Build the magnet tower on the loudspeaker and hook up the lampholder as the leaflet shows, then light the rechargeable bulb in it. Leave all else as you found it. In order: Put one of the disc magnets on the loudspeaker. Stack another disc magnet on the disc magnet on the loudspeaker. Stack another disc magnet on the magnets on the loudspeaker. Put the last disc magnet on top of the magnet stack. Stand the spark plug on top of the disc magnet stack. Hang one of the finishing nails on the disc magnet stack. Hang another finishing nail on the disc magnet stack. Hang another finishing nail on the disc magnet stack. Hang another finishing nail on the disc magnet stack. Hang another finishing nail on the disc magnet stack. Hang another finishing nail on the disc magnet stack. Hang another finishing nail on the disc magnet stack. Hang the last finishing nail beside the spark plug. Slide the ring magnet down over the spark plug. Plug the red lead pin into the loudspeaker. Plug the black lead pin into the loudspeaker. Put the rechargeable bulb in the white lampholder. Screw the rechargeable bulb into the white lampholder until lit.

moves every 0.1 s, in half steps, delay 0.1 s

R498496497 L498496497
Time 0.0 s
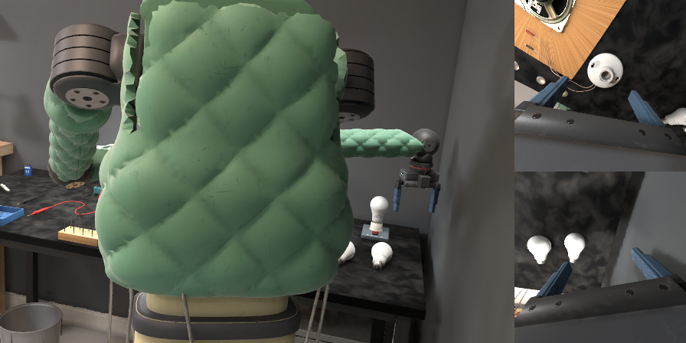C514 R636620665500600500599500516110e512569647 L492629673500600500599500516110e383591612

E510499
R499496498 E535497
L499498498 E569494
E598491
E612490
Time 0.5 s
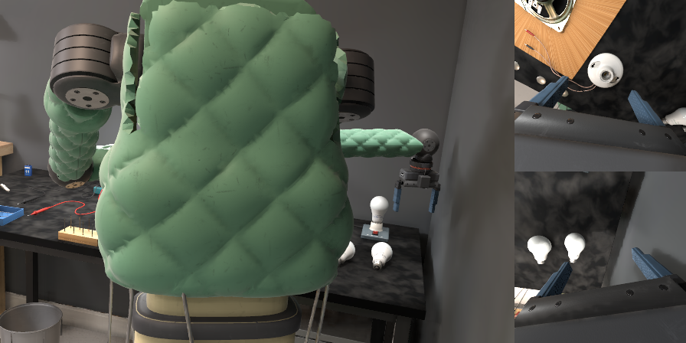C514 R636620665500600500599500516110e512569647 L492629673500600500599500516110e383591612

E606491
E581493
hold
hold
hold
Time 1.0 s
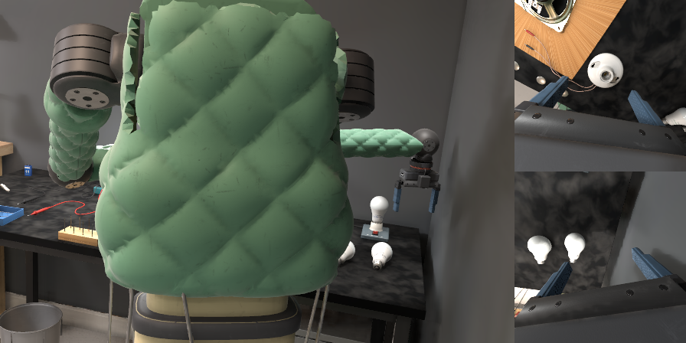C514 R636620665500600500599500516110e512569647 L492629673500600500599500516110e383591612

hold
hold
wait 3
R498492498
R498486498e500492498 Le506494500
R498478498e500484498 L498498498e506488496
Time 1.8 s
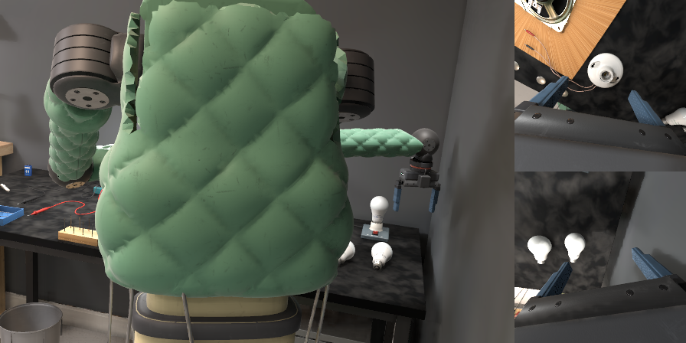C514 R636619665500600500599500516110e512569647 L492629673500600500599500516110e383591612

R498472496e500478498 Le506484496
R500470496e502476498 Le508484495
R500466498e502472498 Le508480495
R498462498e500468498 L500498498e508476495
R498458498e500464500 Le508476495
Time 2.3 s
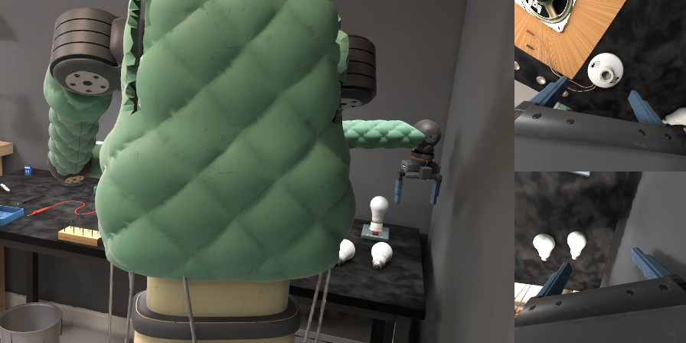C514 R636612665500600500599500516110e512562647 L492629673500600500599500516110e383587610

R498456498e500462500 Le509476493
R498452498e500460500 Le509474493
R498452496e500462500 Le510472493
R498452496e502460500 Le510472493
R500452498e502458500 Le510472493
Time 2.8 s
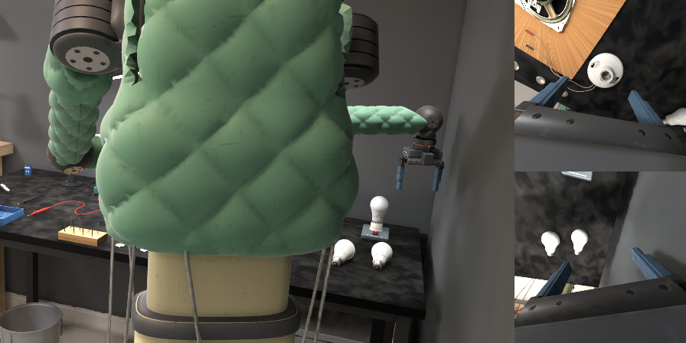C514 R636601665500600500599500516110e512552647 L492629673500600500599500516110e384580608

R498452498e500460500 Le510472493
R498454498e500462498 Le512472495
R498460498e500464498 Le512472495
R498462498e502464498 L498496498e512470495
R498468496e500470498 Le512474497
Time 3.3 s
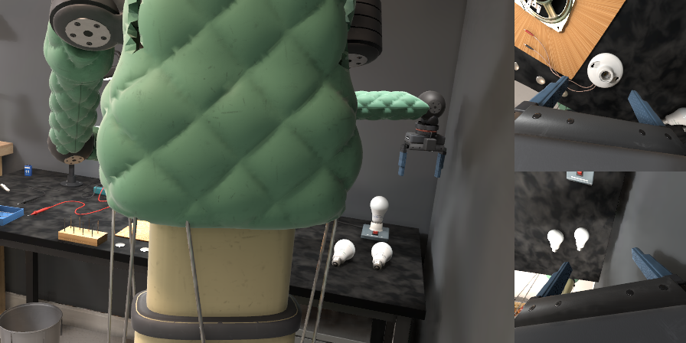C514 R636590665500600500599500516110e512541647 L492629673500600500599500516110e385573605

R498472496e500478498 Le512482497
R498478498e502484500 Le510488499
R500482498e502488500 L498494498
R498488498
hold
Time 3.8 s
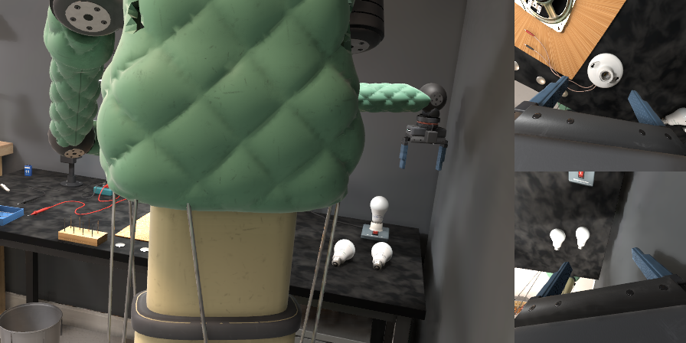C514 R636585665500600500599500516110e512534647 L492629673500600500599500516110e386568604

hold
hold
hold
R500496496 B501503498
B504510495
B507518491
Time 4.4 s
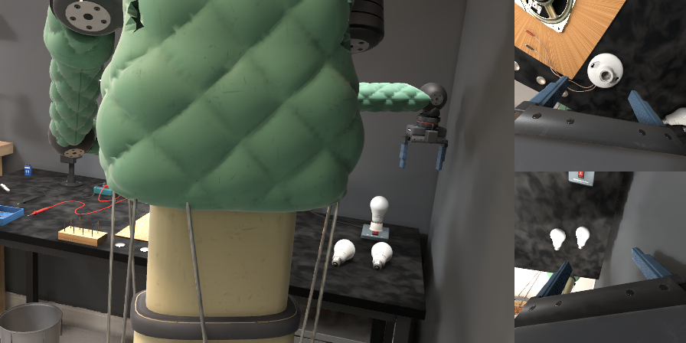C514 R636585665500600500599500516110e512534647 L492629673500600500599500516110e386568604

B509526488
B512533484
B515540481
B517547477
B519552475
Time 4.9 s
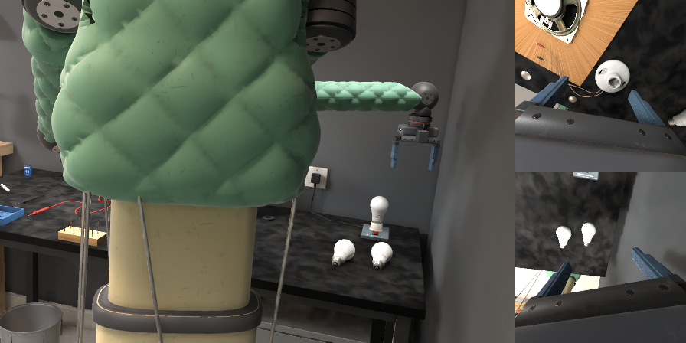C514 R627585660500600500599500511110e503534649 L484629676500600500599500511110e375568612

B521557472
B523561470
B524564469
L498498498 B525566468
B526568467
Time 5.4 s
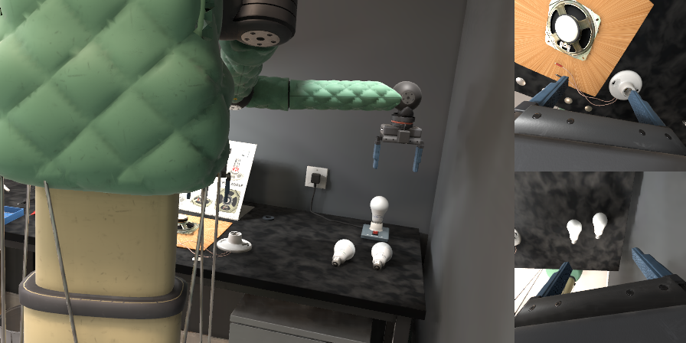C514 R611585651500600500600500500110e487534653 L470629683500600500600500500110e357568630

B526567468
B525566468
B524564469
B524563469
B523559471
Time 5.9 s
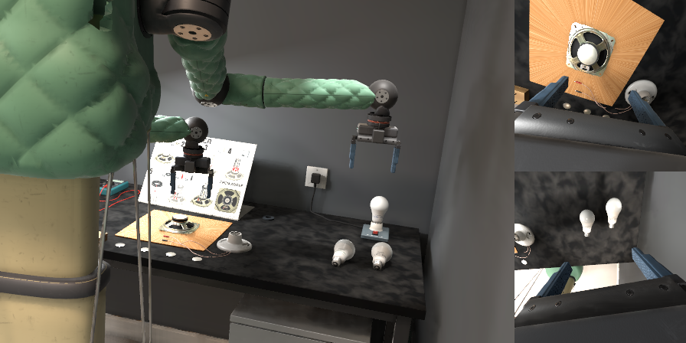C514 R592585644500600500599500488110e470534661 L456629692500600500599500488110e337568653

B521555473
R498496499 B519550476
B516544479
B513536483
B511529485
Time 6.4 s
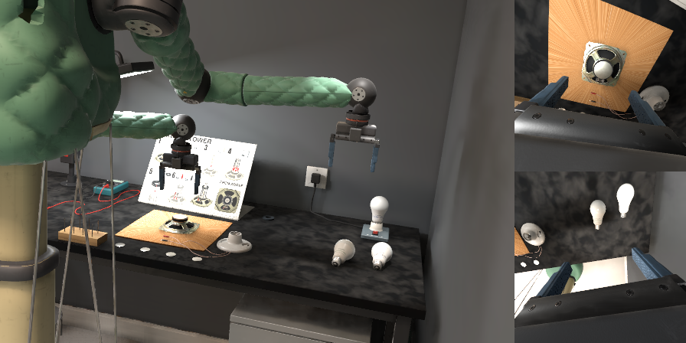C514 R577584641500600500598500479110e456534669 L446629701500600500598500479110e324568673

B508521489
B505514493
hold
hold
hold
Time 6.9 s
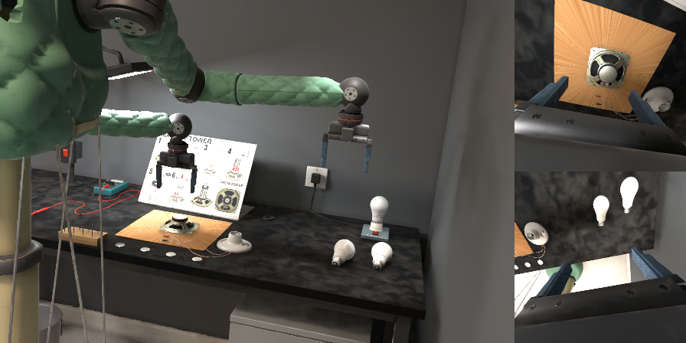C514 R573584640500600500597500477110e452534672 L443629703500600500597500477110e319568681

hold
hold
R494492500499498498500
R495490498
R496490495497496499500e498514494
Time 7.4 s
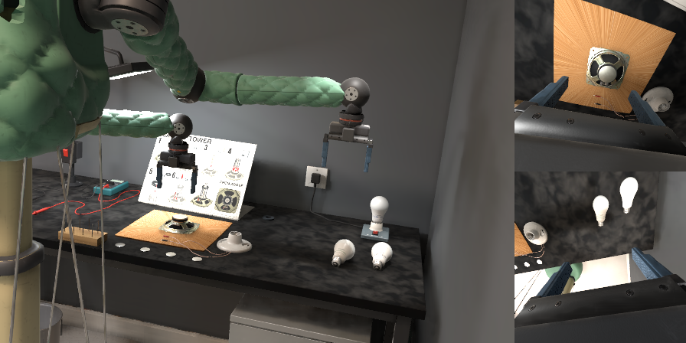C514 R573584640500600500597500477110e451534672 L443629703500600500597500477110e319568681

R499490492497494499500e499520492
R499492492497494497500e497522491
R499490490495494498500e495520491
R497486491495492498500e493522492
R497484491494490496500e494526489
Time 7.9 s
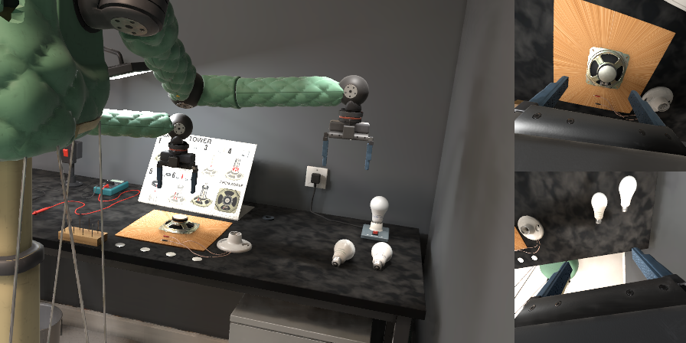C514 R573583638502600496598497483110e450538670 L444629703500600500597500477110e319568681

R497486491494490496500e493530486
R499484490492488494500e493530486
R501486485492488494500e494534483
R503488484489486493500e493536481
R507488483489486493500e495536480
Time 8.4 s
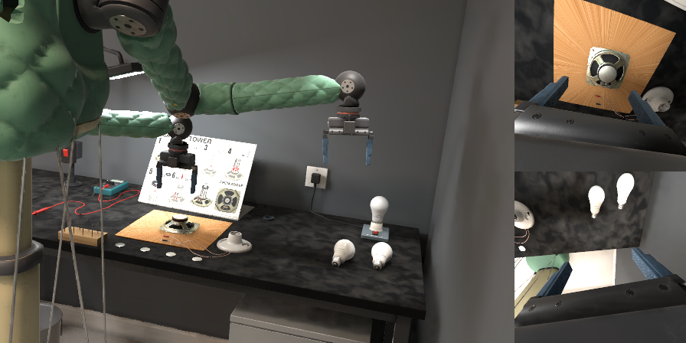C514 R573580636507599490599492493110e448545667 L443629703500600500597500477110e319568681

R508490480487484492500e497540478
R513488476486484490500e498544475
R516488473485484488500e496546472
R519490470483484487500e500546468
R523490469480482486500e501550466
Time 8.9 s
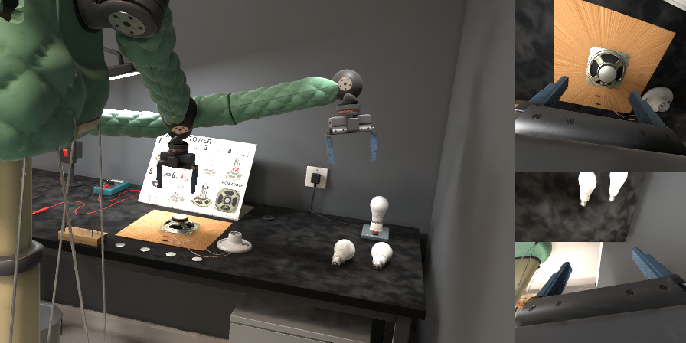C514 R577577630518596479598484509110e448556661 L444629703500600500597500477110e319568681

R529490467480480484500e502552463
R532490464478478485500e505552460
R534488463475478483500e504552458
R536486462473478482500e505554454
R537484466471476483500e506554451
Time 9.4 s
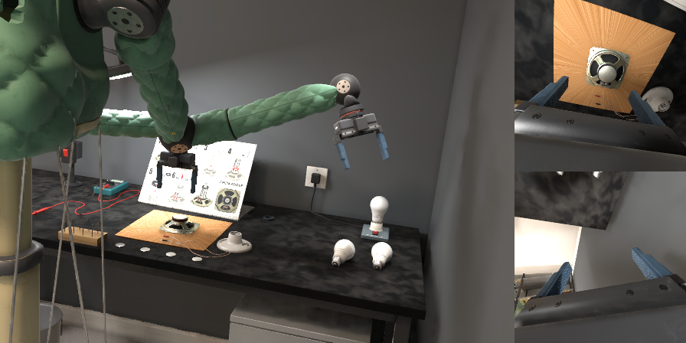C514 R586576622536586465591475532110e448569651 L444629703500600500597500477110e319568681

R537480466471476483500e507554447
R537480468469476483500
R535476473466474482500
R534476477464472483500
R531472481462472483500
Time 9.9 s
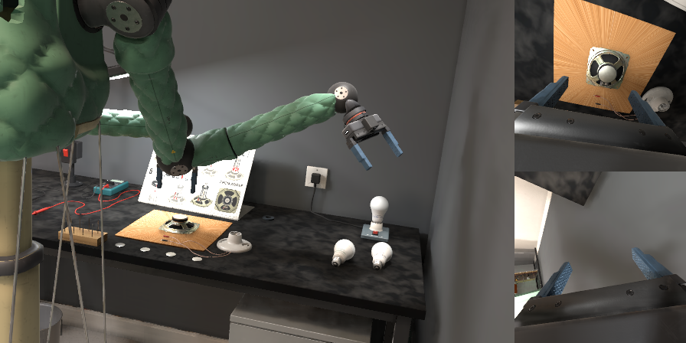C514 R596571614557567453577475559110e450583637 L444629703500600500597500477110e319568681

R529472486462472483500
R527472493461470484500e507554423
R525472498459470485500
R520472504456470484500
R517474511454470484500
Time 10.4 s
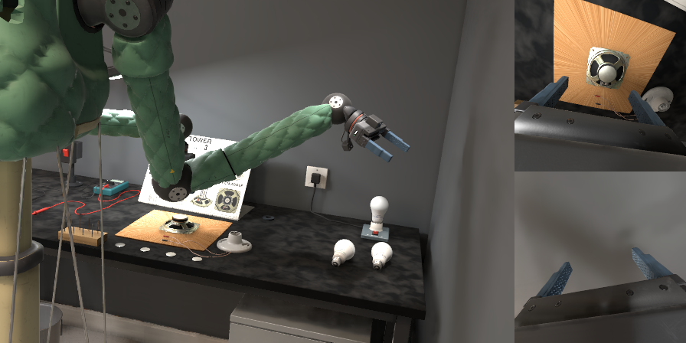C514 R604564612577540451556493583110e451597618 L444629703500600500597500477110e319568681

R510478518452470485500
R506480523452468485500
R502484529452468485500
R495488535451468487500
R489494540450468486500
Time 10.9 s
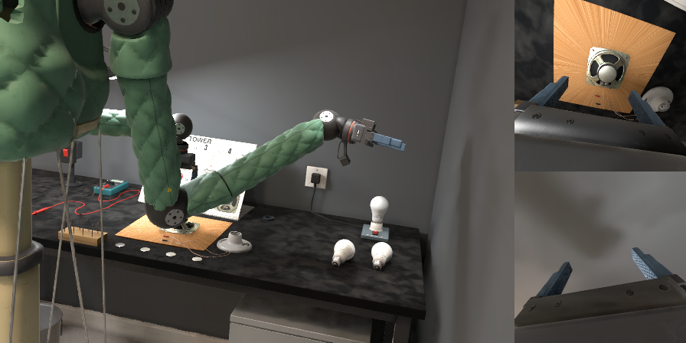C514 R607560619593510464532526591110e451609595 L444629703500600500597500477110e319568681

R482498546450468484500
R476502553447466482500
R471500563444464479500e511518403
R463492576441458472500e515512404
R456474592443452463500e525506413
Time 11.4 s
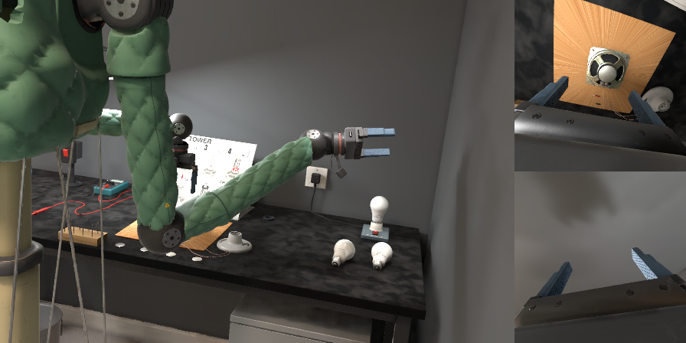C514 R601561634599484496513564575110e452615568 L444629703500600500597500477110e319568681

R453456597449450458500e535500431
R451442596458452458500e542496456
R451436591465454459500e546494473
R445436591467452459500e550492485
R439442585467452461500e550490491
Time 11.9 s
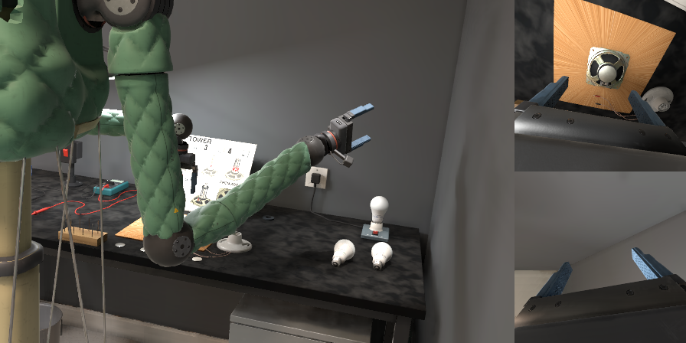C514 R589549659579460546515586549110e459616551 L444629703500600500597500477110e319568681

R436454577468456463500e547490496
R430464571466456463500e544490504
R429480565463458466500e539490508
R427492557462458469500e542488506
R427504551462460469500e547486501
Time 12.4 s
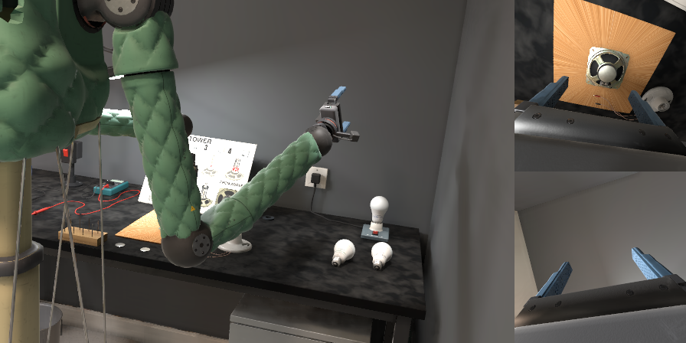C514 R572542678540461583528591529110e470614547 L444629703500600500597500477110e319568681

R429518540460460471500e548486498
R434528529458462472500e550484497
R437538520455464473500e548484498
R444542511455466475500e547482501
R446550504453468476500e549482502
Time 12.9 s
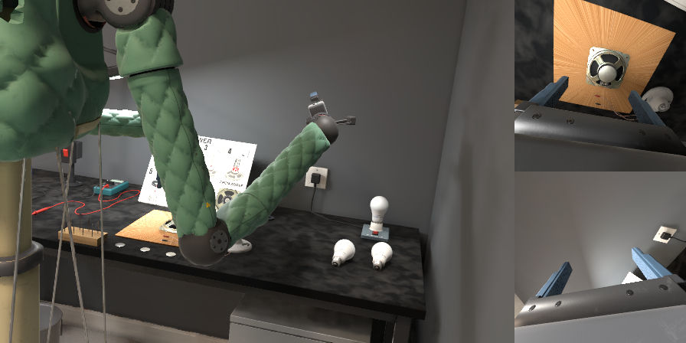C514 R555551687503491600545589507110e480611544 L444629703500600500597500477110e319568681

R451558500453468476500e551480501
R456570503452466477500e559476505
R457586517450464473500e572468513
R456600543456462471500e583462524
R461600564470466474500e583458532
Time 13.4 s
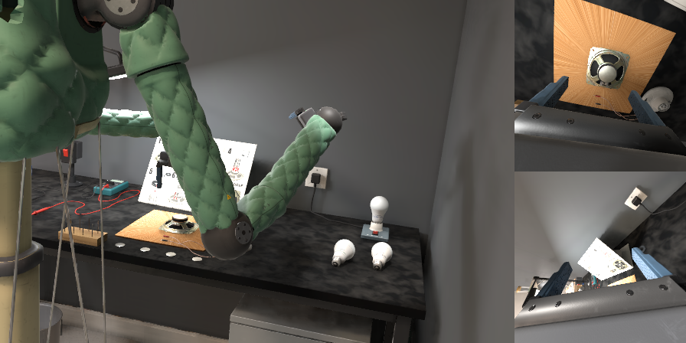C514 R543571690477535591565575488110e493605543 L443629703500600500597500477110e319568681

R469594574482472479500e578456536
R475590568487476481500e569458535
R479588554488478479500e567458534
R487584534488478477500e565456528
R495574515484478474500e562454525
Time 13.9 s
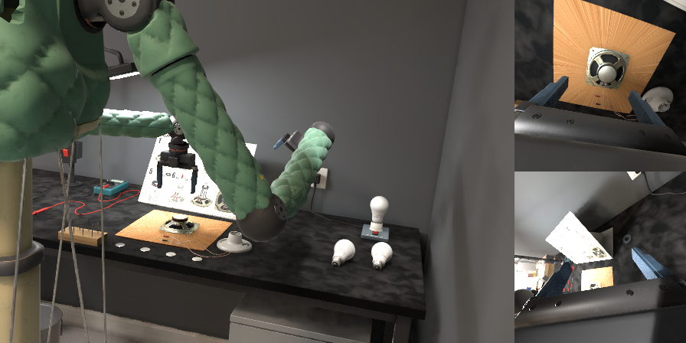C514 R536597707465554576581559495110e511595548 L444629703500600500597500477110e319568681

R501562497480478473500e559452522
R507552483478478474500e556452521
R513540470476478474500e552456516
R517530462476480474500e547458513
R522522459476480474500
